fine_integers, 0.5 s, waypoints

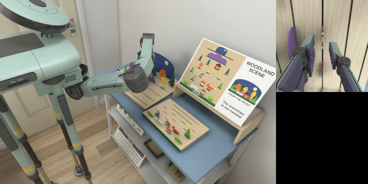R 668 -35 118, 0 0 -100, -100 -8 0, 24. Base. Camera 3 -839 824, 46 62 -63, 81 -59 1
66821,-3526,11828,-23079,21305,-27,2398,0,0,0

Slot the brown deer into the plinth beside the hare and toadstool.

66672,-3408,5676,-23128,21252,51,2398,-5,0,0
